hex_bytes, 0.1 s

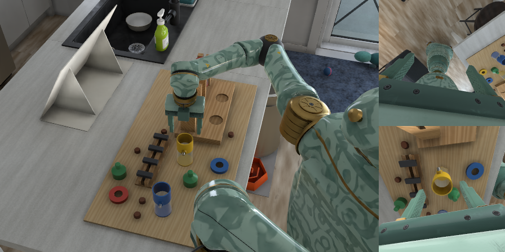R -9 920 890, 0 100 1, 99 0 -11, 72. L 46 686 306, 0 100 0, -40 0 92, 110. Base. Camera 1983, 0 71 70, 100 0 0

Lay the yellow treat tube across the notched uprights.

7EF80083080080080057B800800800800800800000800800800
